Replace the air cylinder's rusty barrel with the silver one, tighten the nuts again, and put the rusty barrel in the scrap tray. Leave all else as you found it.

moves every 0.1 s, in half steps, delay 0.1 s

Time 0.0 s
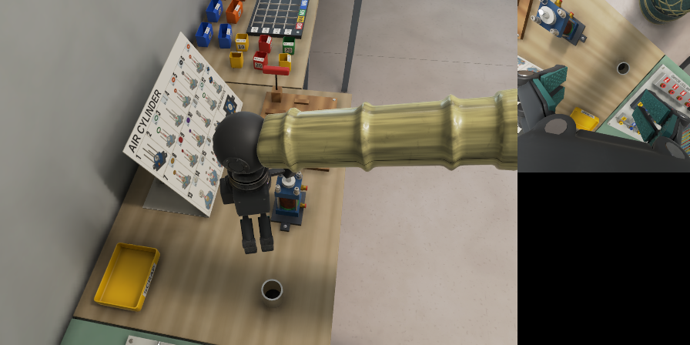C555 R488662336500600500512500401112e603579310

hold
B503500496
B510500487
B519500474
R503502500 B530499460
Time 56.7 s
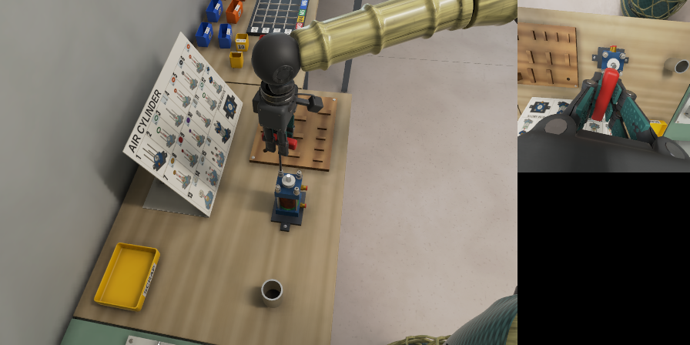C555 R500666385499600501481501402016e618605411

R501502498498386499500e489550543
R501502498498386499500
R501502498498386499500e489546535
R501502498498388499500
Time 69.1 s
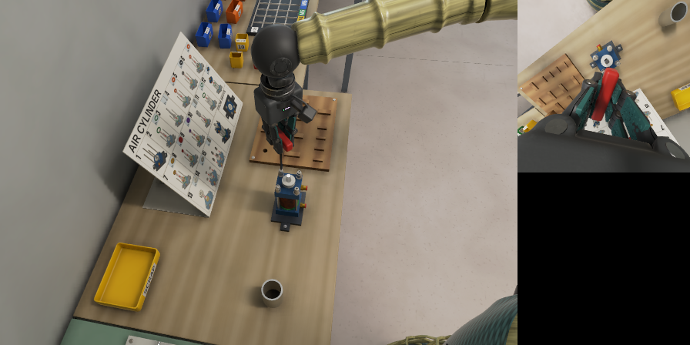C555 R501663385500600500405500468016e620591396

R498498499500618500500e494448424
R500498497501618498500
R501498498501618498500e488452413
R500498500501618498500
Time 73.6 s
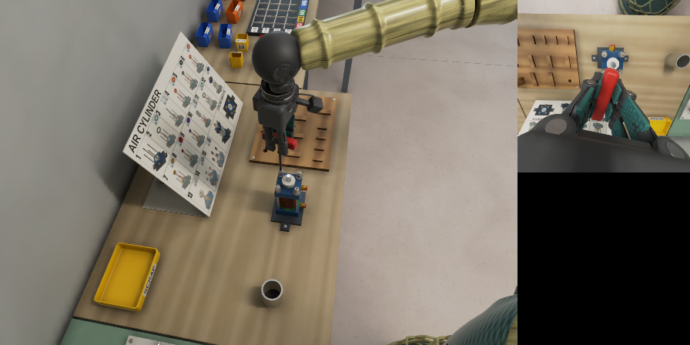C555 R500666385499600501476500403016e618604410

R500502497498388499500e489550543
R501502498498388499500
R501502498498388499500e489548538
R501502498498388499500
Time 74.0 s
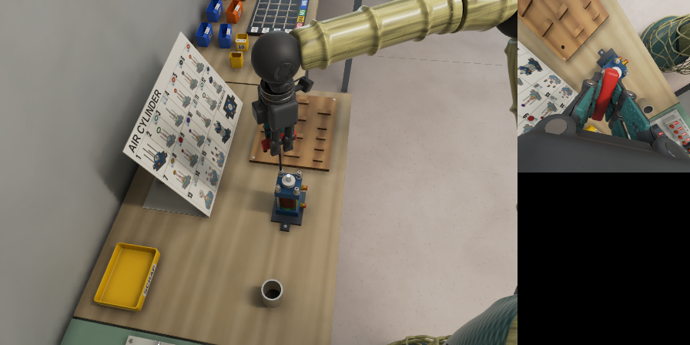C555 R500666385499600500555500417016e616614418

R501502498498388499500e488542529
R501502498500390500500
R501502498500390500500e488540524
R501502498500388500500
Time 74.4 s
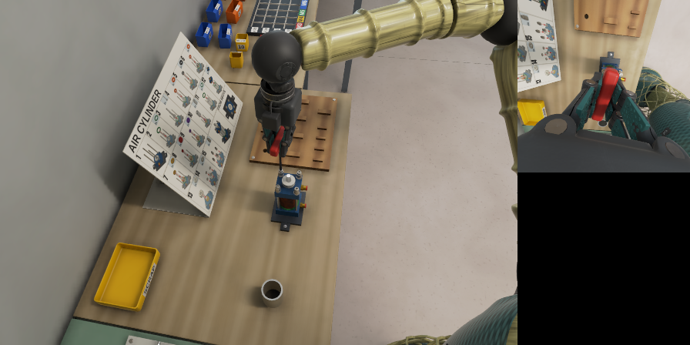C555 R500666384500600500599500484016e614622423

R500502500498388499500e486538522
R500502500500390500500
R500502500500390500500e487536518
R500502500500394500500
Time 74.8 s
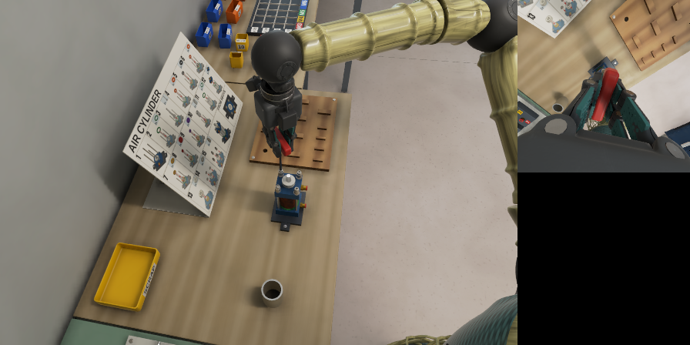C555 R500666384500600500579500561016e611629427

R500502500500406500500
R500502500500430500500e492522512
R500502500500464500500
hold
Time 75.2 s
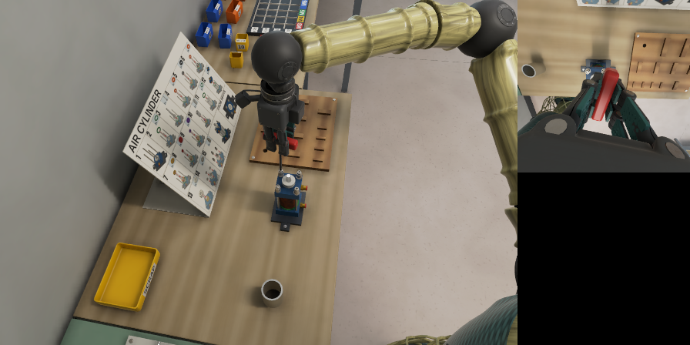C555 R501666385501600500539500592016e609633429

hold
hold
R500492497500504500500
R500484497500512500500
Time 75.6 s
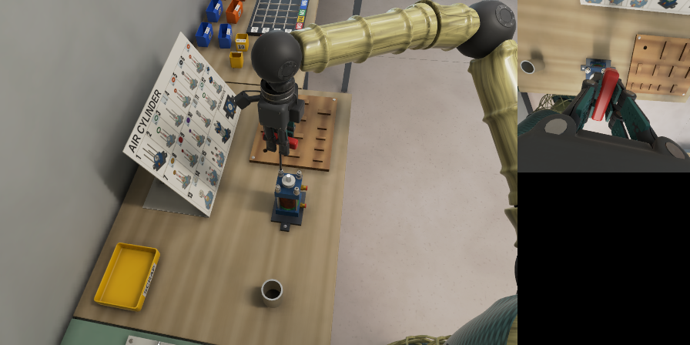C555 R501665385500600500540500592016e609633429

R500480497500536500500
R500482500500562500500
R500484500500586500500e510472485
R498486499502602501500e511470483
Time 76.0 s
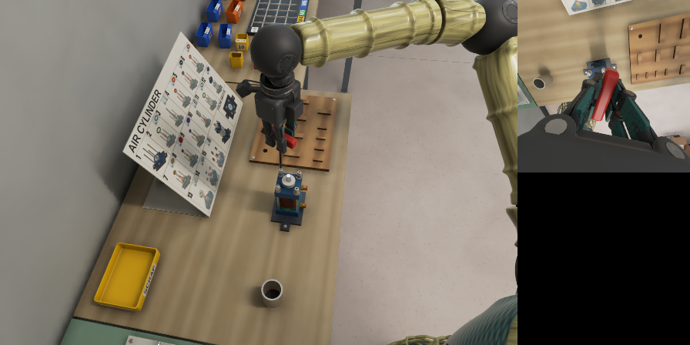C555 R501662385500600499574500567016e611628427

R500488497503608500500e511464481
R501486496501610498500e511460478
R498490493500610500500e512462476
R498494490500608500500e511462475
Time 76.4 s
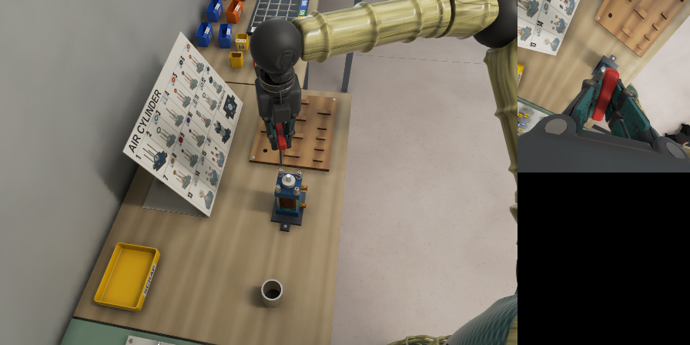C555 R500659384500600500600500493016e613620422

R499496489500606500500e509460474
R497496485500604500500e509458471
R496498483500606500500e507458467
R497500482501606498500e506456463
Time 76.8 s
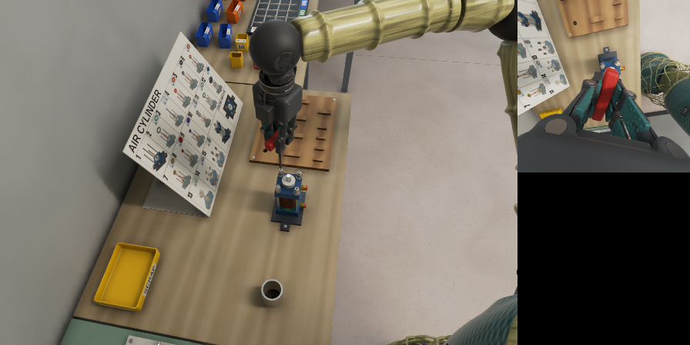C555 R500659381500600499565500424016e615612416

R497500482501606498500e505454460
R497498479500608500500e505450457
R497498479500610500500e506448453
R497498482500612500500e506448447
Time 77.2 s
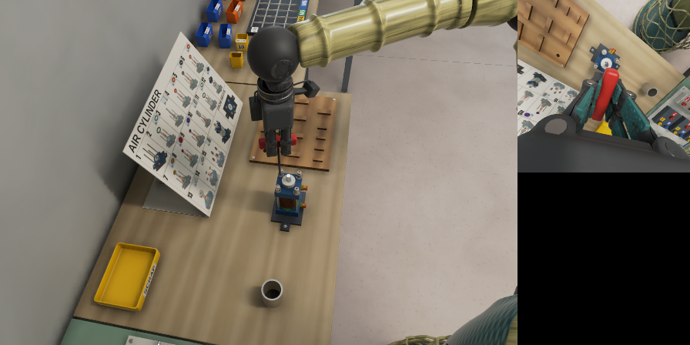C555 R499659377500600500490500400016e616601407

R497498485500612500500e506448444
R499498486501610498500e505448439
R499500489501610498500e503448434
R498504493502610501500e502450430
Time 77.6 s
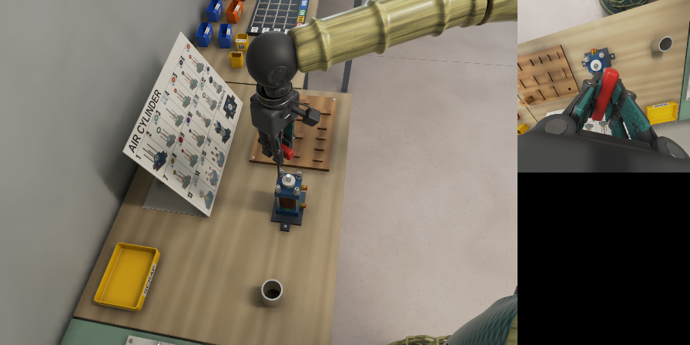C555 R499659374500600500420500440016e617590393

R498506496502610501500
R500506497500610500500e497454424
R498504499500612500500e493456423
R500506500501612498500
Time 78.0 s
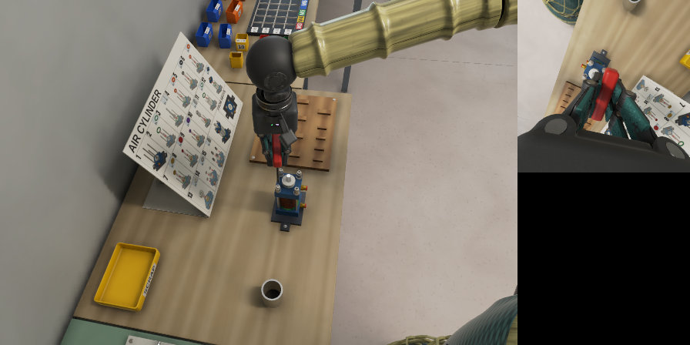C555 R499661374500600500402500518016e617580377

R501506498501610498500e486458409
R500506497500610500500
R500506500500596500500e482472416
R500506500501576498500
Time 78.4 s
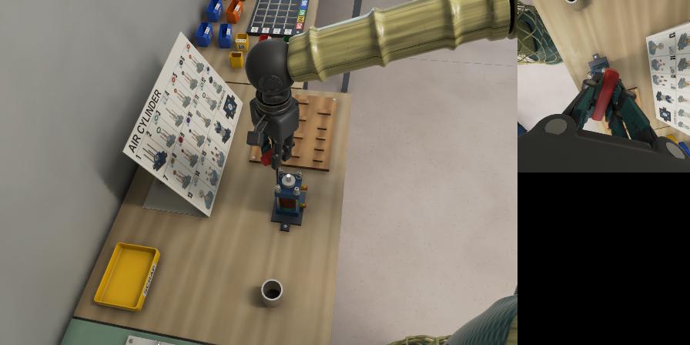C555 R499662374500600500444500583016e613572358

R500508500503550500500
R501512498502528501500e493496478
R500512500500512500500
R500510500
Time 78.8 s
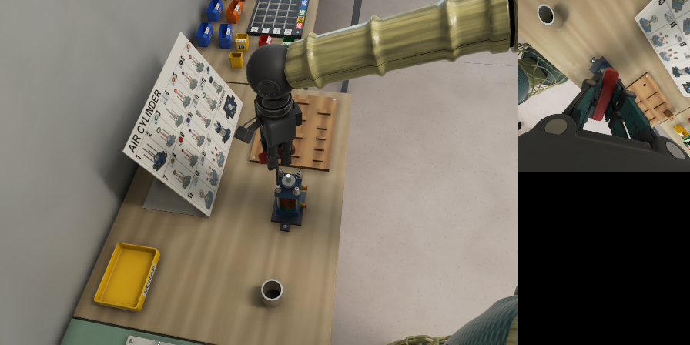C555 R499665374500600500467500594016e611570351

R498508499
R500508497
R500508500
R500506500
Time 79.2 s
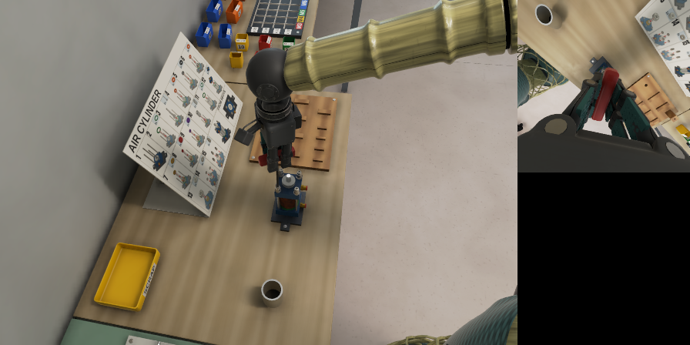C555 R499667374500600500467500594016e610570351

R500504500
hold
hold
R500502500500488500500
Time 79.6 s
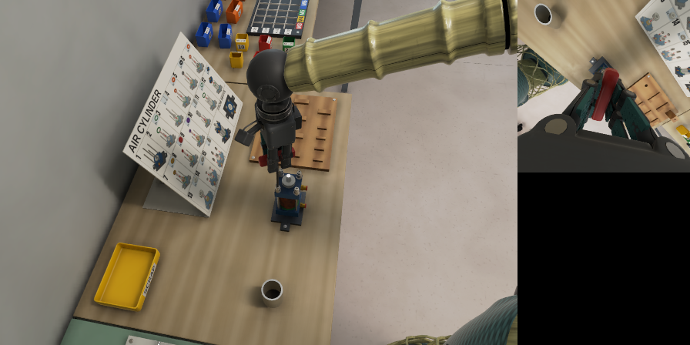C555 R499667374500600500467500594016e610570351

R501502498500472500500
R500502500500460500500e510510540
R500502500500452500500
R500502500497438500500e515520565
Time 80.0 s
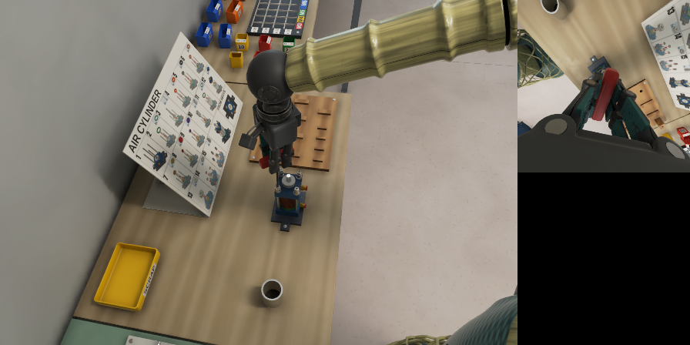C555 R499667374500600501445500583016e612572357

R500502500499424502500
R500502500497404500500e517536594
R500502500497388500500
R499502502497382500500e514554607
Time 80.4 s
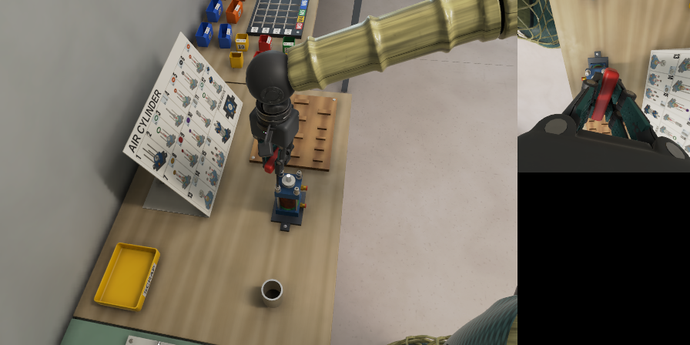C555 R498667374500600501405500530016e615578374

R500502500497382500500
R498502499497382500500e503558595
R498502499497382500500
R498502499497380500500e496560581
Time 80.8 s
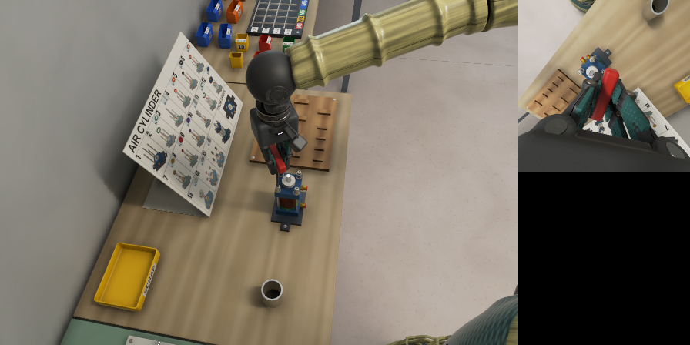C555 R498667374500600501415501447016e615589393

R500502500497382500500
R501502498497382500500e494560566
R500502497498382499500
R500502497498384499500e487556552
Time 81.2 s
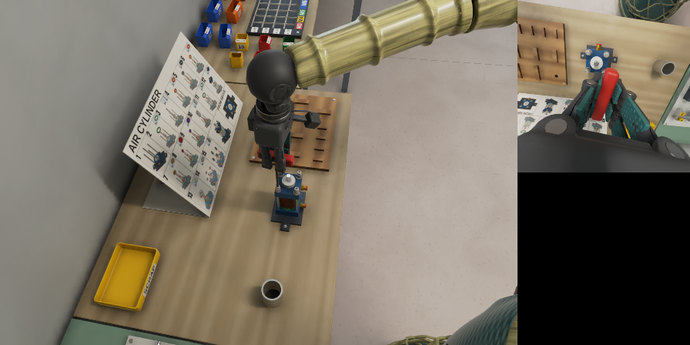C555 R498667374499600501487501401016e614601406

R501502498498386499500
R503502500498388499500e488552545
R503502500498388499500
R501502498498388499500e484548537
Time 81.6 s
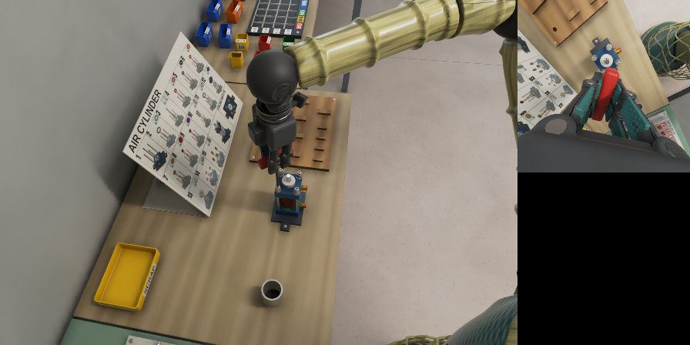C555 R498667374499600500565501424016e612612415

R501502498498388499500
R501502498498388499500e484544528
R501502498500388500500
R500502500500390500500e485542524
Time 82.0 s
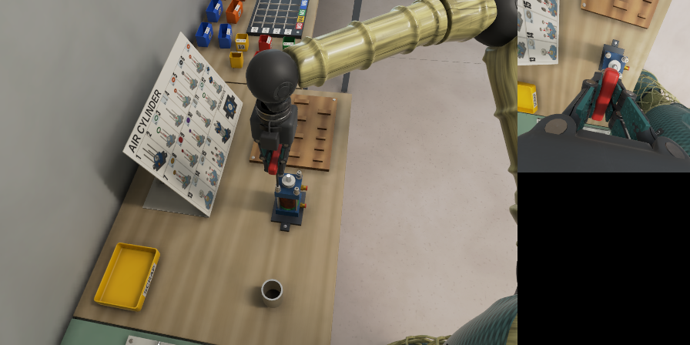C555 R498667373500600500600500497016e609620421

R500502500500392500500
R500502500500392500500e485538521
R500502500500392500500
R500502500500394500500e484536518
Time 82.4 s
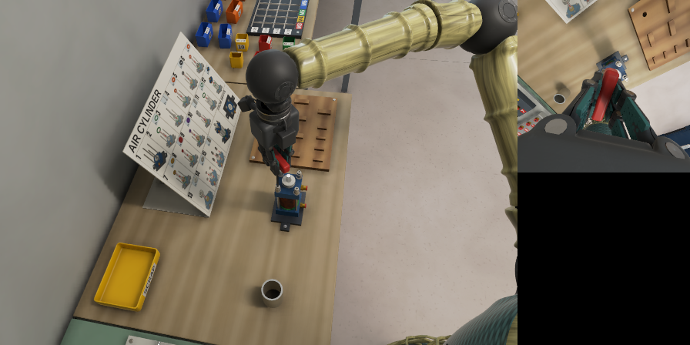C555 R498667373500600500571500570016e605628425

R500502500500394500500
R500502500500394500500e487536515
R500502500499404502500
R500502500500418500500
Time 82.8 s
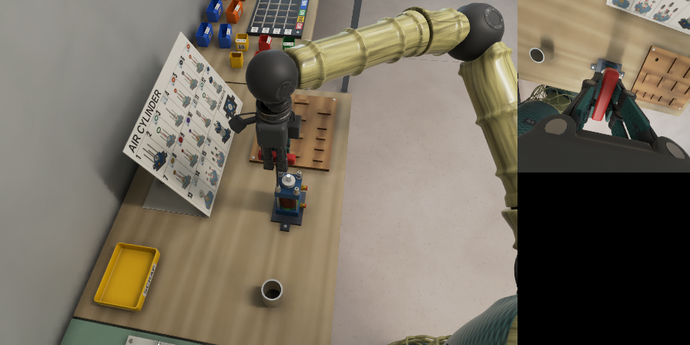C555 R499666374500600500503500600016e603635428

R498502499500450500500
R498502499
hold
hold
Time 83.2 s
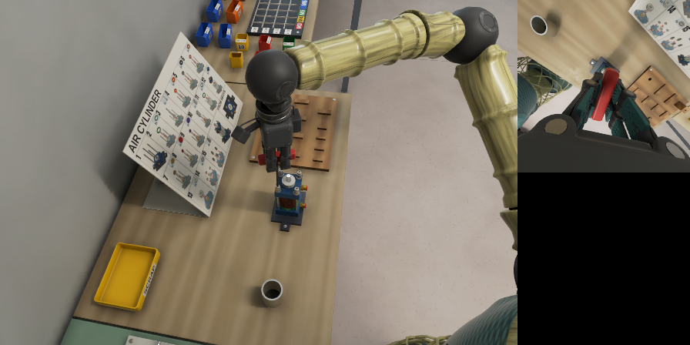C555 R499666374500600501481500598016e602636429

R498492499499504502500
R498484499500512500500e500494497
R498482499500538500500e502488494
R501490498500566500500e509480492
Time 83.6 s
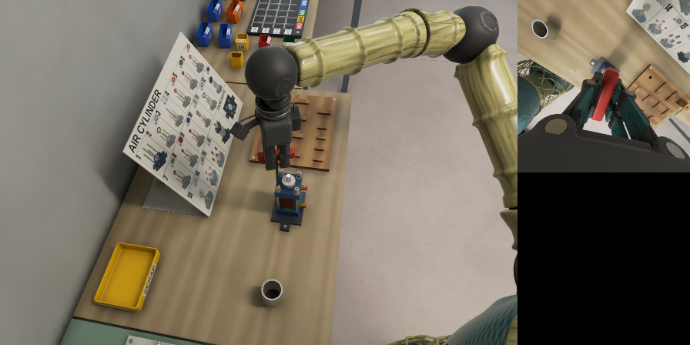C555 R498664374500600500494500600016e602635428

R501494498500588500500e513474490
R501496498502600501500
R498498499502606501500e516466485
R498500499500606500500
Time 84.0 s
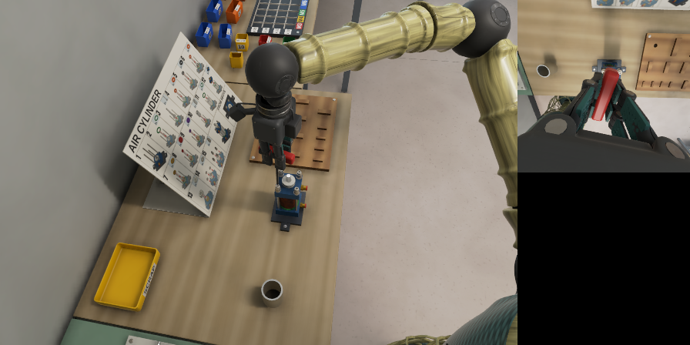C555 R498664374500600500560500580016e605628425

R500500500500608500500e514466483
R501498498500608500500
R501498498500608500500e514464480
R501498498500608500500
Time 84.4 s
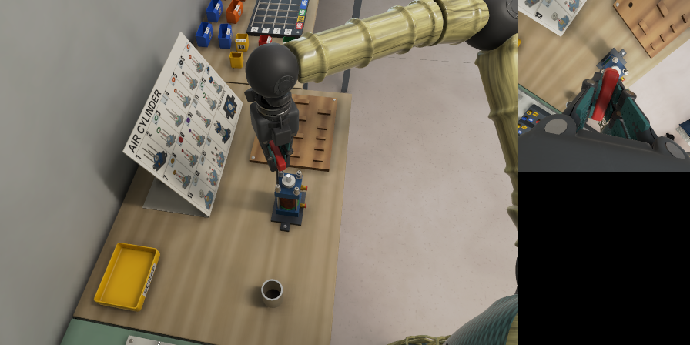C555 R499664374500600500599500512016e608621421

R500498500501608498500e512464476
R498498499501610498500
R498498499500610500500e513460472
R501498498500612500500
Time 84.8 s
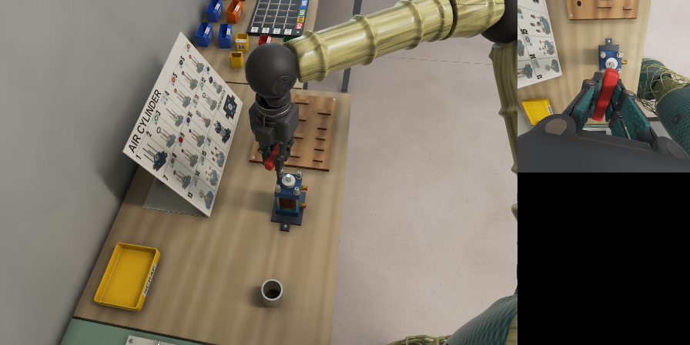C555 R498664374500600500577500436016e611612416

R502500501500612500500e516456466
R500498500501612498500e513456464
R498498499501614498500
R500498497502616501500e512450452
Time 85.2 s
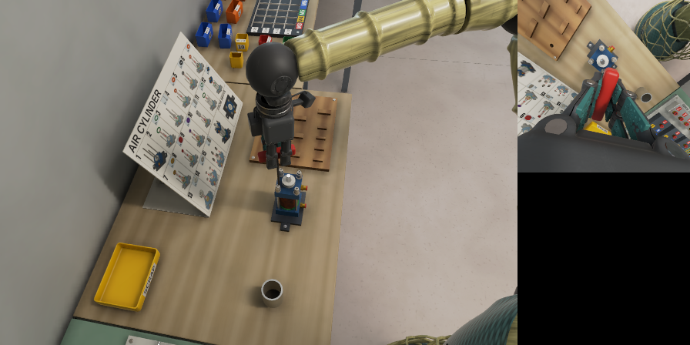C555 R498664374500600500503499400016e614602407

R501498498502616501500
R500498500500618500500e510450442
R500498500500618500500
R500498500501618498500e503448432
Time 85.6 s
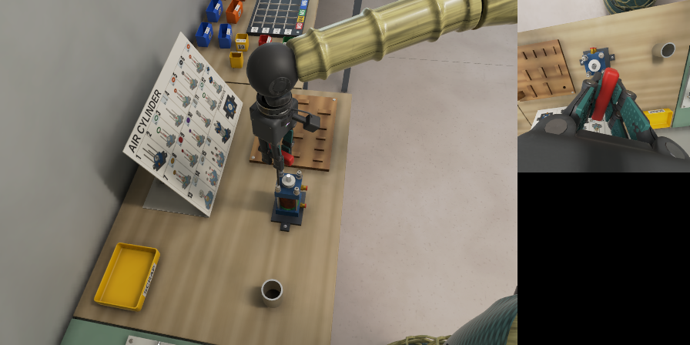C555 R499664374500600500425500434016e616591395

R501498498501618498500
R500500500500618500500e498448419
R500498497500618500500e496450415
R501498498501618498500
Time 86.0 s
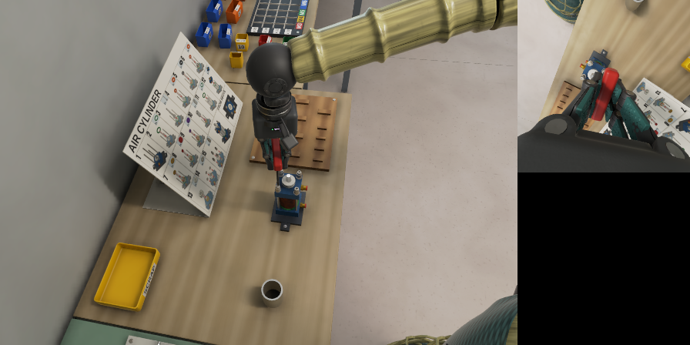C555 R499664374500600500401500516016e616580378

R500498500501618498500e485454400
R498498499503616500500
R500498500502614501500e479466395
R501500498500598500500
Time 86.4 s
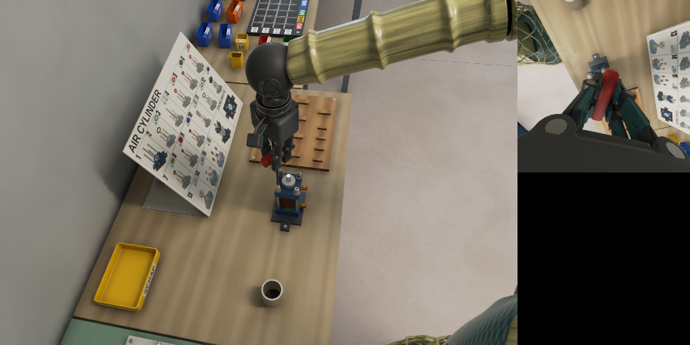C555 R499664374500600500449500586016e612571356

R500500500500576500500e481486433
R499502502501548498500
R500504500501526498500
R501506498500510500500
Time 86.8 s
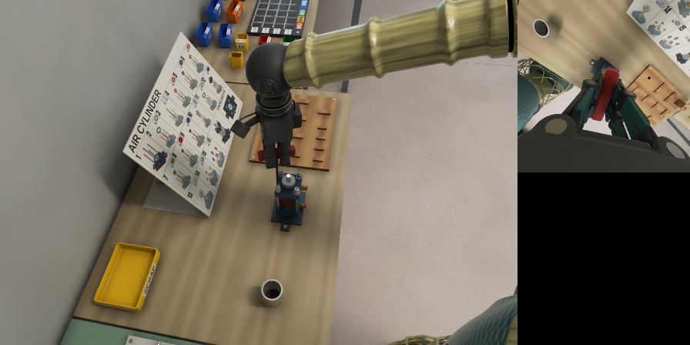C555 R499664374500600500487500599016e609569345

R501508498
R500508500500500500500
R498508499
R500508497
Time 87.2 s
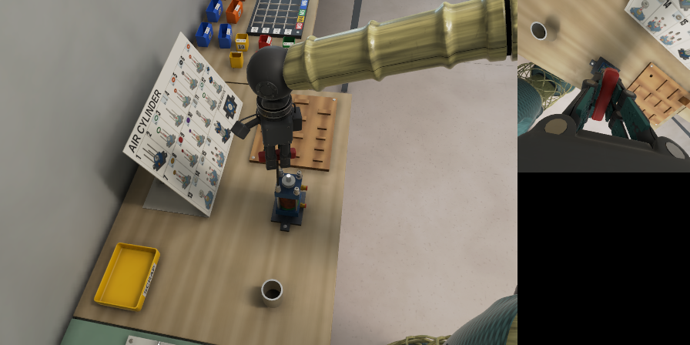C555 R499666374500600500488500599016e608569344

R500510497
R500510500
hold
hold
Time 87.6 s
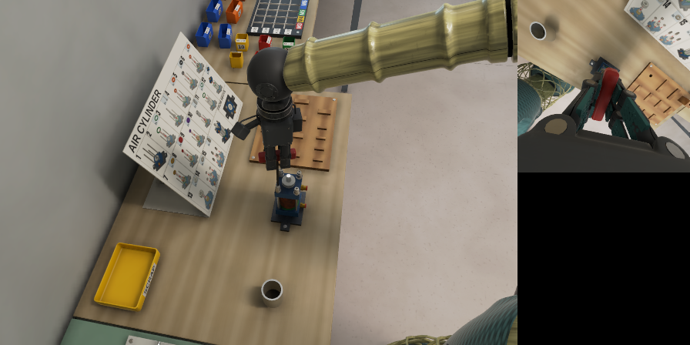C555 R499666374500600500488500599016e608569344

hold
R498504499
R498500499
R500500497
R500502497
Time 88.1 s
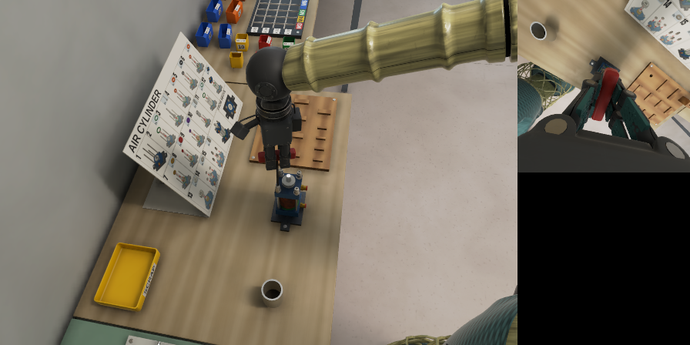C555 R499666374501600500488500599016e608569344

R498500496
R498500496
R500502497
R500504500
